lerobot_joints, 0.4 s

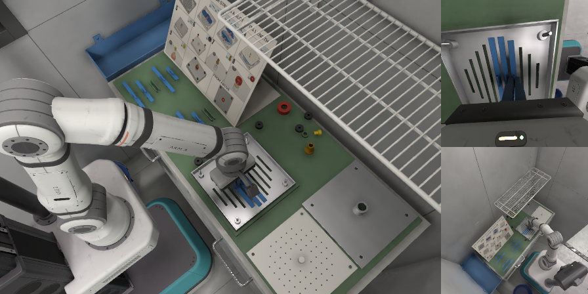R joints 26 10 124 0 46 -116, 420 -170 42, 0 0 -100, -100 -1 0, 3. Torso joints 358. Base. Camera 261 -434 868, 21 41 -89, 80 -60 -9
{"j1.pos": 25.5, "j2.pos": 9.9, "j3.pos": 124.2, "j4.pos": 0.4, "j5.pos": 45.8, "j6.pos": -116.1, "grip.pos": 3, "t1.pos": 357.6, "forward.pos": 0.0, "left.pos": 0.0, "turn_left.pos": 0.0}

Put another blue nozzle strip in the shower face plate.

{"j1.pos": 25.5, "j2.pos": 10.3, "j3.pos": 124.7, "j4.pos": 0.4, "j5.pos": 44.9, "j6.pos": -116.1, "grip.pos": 0, "t1.pos": 357.6, "forward.pos": 0.0, "left.pos": 0.0, "turn_left.pos": 0.0}
